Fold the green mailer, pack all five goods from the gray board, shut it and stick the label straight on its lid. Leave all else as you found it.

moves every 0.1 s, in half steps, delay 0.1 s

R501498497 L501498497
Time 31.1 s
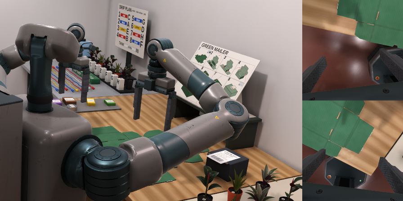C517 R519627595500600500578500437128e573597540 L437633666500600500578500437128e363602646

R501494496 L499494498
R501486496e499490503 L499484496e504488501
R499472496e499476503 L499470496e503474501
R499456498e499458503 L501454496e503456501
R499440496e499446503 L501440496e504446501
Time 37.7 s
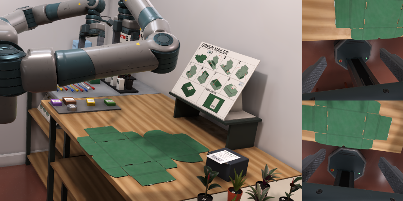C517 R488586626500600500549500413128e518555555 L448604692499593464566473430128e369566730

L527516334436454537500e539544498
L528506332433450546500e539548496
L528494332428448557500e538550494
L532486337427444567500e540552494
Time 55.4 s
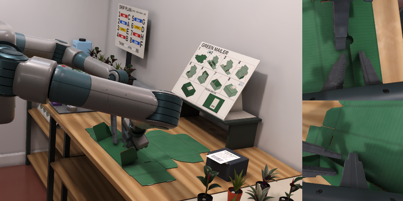C517 R501676651487573567554562443000e524591531 L491673654514596474414499449032e411597715

L478450490
L468428485502498499510
L472408490500496500500
L479402500501490502500e490442516
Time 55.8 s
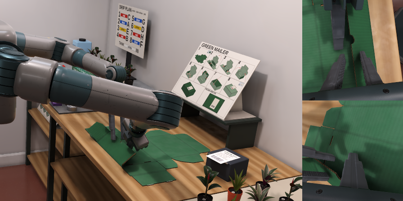C517 R501676651486573567554562443000e524591531 L489667653515596475414500449041e409594717

L491422519499478504500
L497454537499464509500
L501486548499456511500
L502500554500452513503
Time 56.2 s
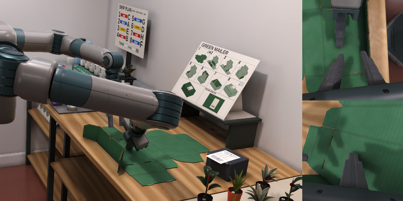C517 R501676651486573567554562443000e524591531 L486654654516596477419499441041e407586719

L504504558502450512500
L504504558502450512503
L504504558501450510500
L501504556501450510504
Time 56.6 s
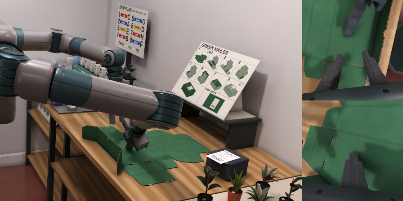C517 R501676651486573567554562443000e524591531 L487654663515597481438494422047e405585720

L501504556501450510500
L503504556501448510504e493488504
L503504556502450512500
L504504558502450512504
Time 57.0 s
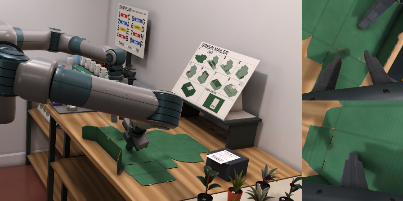C517 R501676651486573567554562443000e524591531 L487655671514598485462492408055e403585721

L501504556502450512500
L501506556501450510504
L505508555501450510500
L509512554501450510500
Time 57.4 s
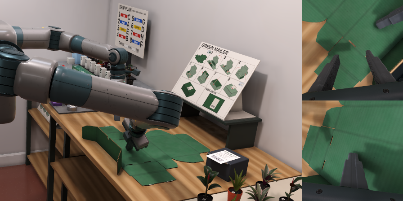C517 R501676651486573567554562443000e524591531 L487655680512599489489491401063e402583722

L520524550502450512500
L531536545502450512500
L544550540502450512500
L556560537501450510500
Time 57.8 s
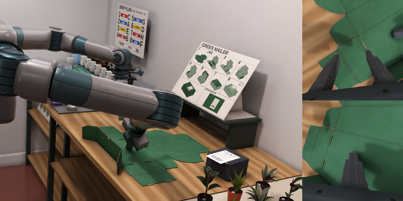C517 R501676651486573567554562443000e524591531 L490658688508599492517491402063e404584721

L561566535503450510500
L560566531503452510500e566528456
L543550524502464506500
L526528515
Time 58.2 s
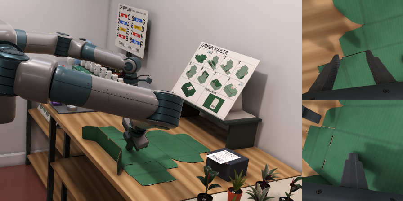C517 R501676651486573567554562443000e524591531 L498668694503600494543493410063e414589715

L511510507502492499500
hold
hold
hold
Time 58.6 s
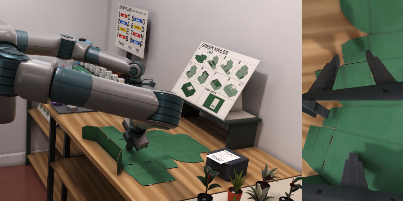C517 R501676651486573567554562443000e524591531 L501671695503600495551495414063e417590713

hold
L500502500
L502504499
hold
hold
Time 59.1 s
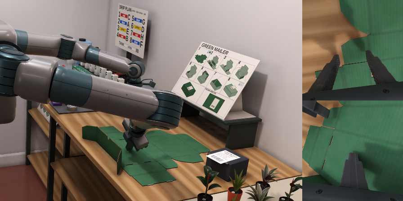C517 R501676651486573567554562443000e524591531 L502671695503600496551495414063e417590713

hold
hold
L503520501
L508540504500502500500
L508548504
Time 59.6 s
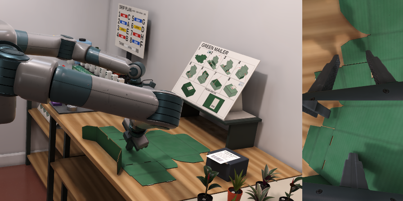C517 R501676651486573567554562443000e524591531 L502672695503600496551495414063e417590712

L505542503
L503526501
L500514500500500500500
L505508494
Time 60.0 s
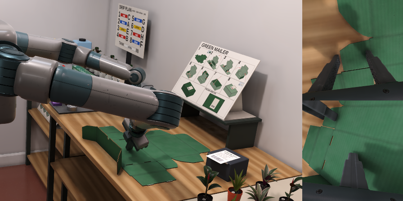C517 R501676651486573567554562443000e524591531 L503678695503600496550495414063e419594711

L508508487
L508506487
L508504487
hold
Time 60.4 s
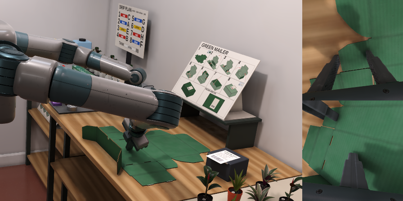C517 R501676651487573567554562443000e524591531 L503678695502600497550496414063e420594710

hold
L505496494
L504488492
L506478492
